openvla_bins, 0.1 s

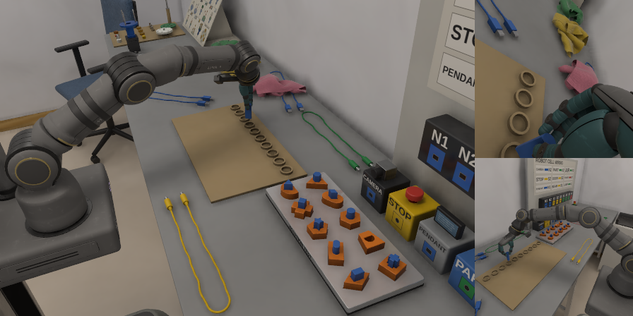R 32 -161 1211, 7 82 56, 11 -57 82, 7, tips 13 29 104, 19 49 105, 5 49 106. Base. Camera 635, -7 -82 -56

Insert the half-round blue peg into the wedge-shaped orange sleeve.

128 123 124 128 128 128 0 128 128 128 128 128 128 128 128 128 128 128 128
